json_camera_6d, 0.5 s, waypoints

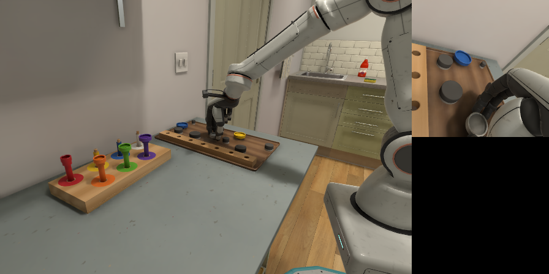R 40 -15 966, -4 91 42, -29 -41 86, 38, tips 22 38 176, 34 97 178, 9 97 177, -14 57 89, -30 57 80. Base. Camera 1248, 3 -92 -39
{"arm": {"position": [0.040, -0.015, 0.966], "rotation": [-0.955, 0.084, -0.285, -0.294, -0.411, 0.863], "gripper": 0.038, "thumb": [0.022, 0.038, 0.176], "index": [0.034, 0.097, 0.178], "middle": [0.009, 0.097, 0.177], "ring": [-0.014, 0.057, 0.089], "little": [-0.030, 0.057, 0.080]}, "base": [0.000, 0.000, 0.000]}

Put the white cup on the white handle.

{"arm": {"position": [-0.026, -0.051, 0.912], "rotation": [-0.933, 0.113, -0.342, -0.357, -0.405, 0.842], "gripper": 0.023, "thumb": [0.022, 0.050, 0.173], "index": [0.033, 0.089, 0.176], "middle": [0.009, 0.089, 0.175], "ring": [-0.014, 0.059, 0.082], "little": [-0.030, 0.058, 0.075]}, "base": [0.000, 0.000, 0.000]}
